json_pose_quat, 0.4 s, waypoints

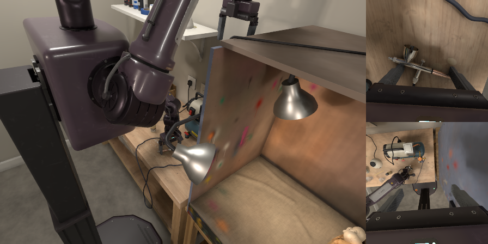R 515 -89 660, 0 0 -100, 0 -100 0, 110. L 430 129 13, 0 0 -100, -99 12 0, 103. Camera -73 -554 850, 52 61 -60, 79 -61 7
{"right": {"position": [0.515, -0.089, 0.660], "rotation": [0.000, 1.000, 0.000, 0.001], "gripper": 0.110}, "left": {"position": [0.430, 0.129, 0.013], "rotation": [0.001, -0.662, 0.749, 0.000], "gripper": 0.103}}

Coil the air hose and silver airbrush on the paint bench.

{"left": {"position": [0.426, 0.135, 0.013], "rotation": [0.003, -0.322, 0.947, -0.001]}}
